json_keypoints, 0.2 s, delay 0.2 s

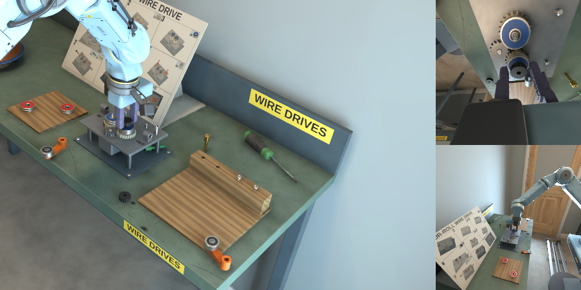R 610 43 94, -2 1 -100, 100 5 -2, 32. Base. Camera -2 -619 707, 68 44 -59, 62 -77 14
{"arm": {"points": [612.7, 41.5, 213.8, 584.0, 41.3, 94.4, 636.3, 43.8, 93.3]}, "base": [0.0, 0.0, 0.000]}

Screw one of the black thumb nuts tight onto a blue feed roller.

{"arm": {"points": [615.7, 37.8, 213.9, 604.0, 34.9, 94.0, 623.2, 41.9, 93.7]}}
